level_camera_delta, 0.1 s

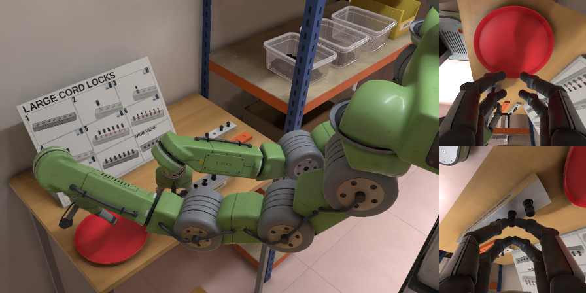R -83 876 870, -3 90 43, -100 1 -8, 7, tips 18 -13 146, 18 10 146, -18 4 146, -18 -6 146. L -238 839 754, 24 89 39, -85 0 52, 21, tips 18 19 146, 18 -19 146, -18 -18 146, -18 19 147. Base. Camera 943, 3 64 77, 100 -4 0

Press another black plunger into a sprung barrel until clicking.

R500497500500500500493t500515492i500478489m500476486r500522487 L500500500500500500501t500501500i500500500m500500500r500500500 B500500500
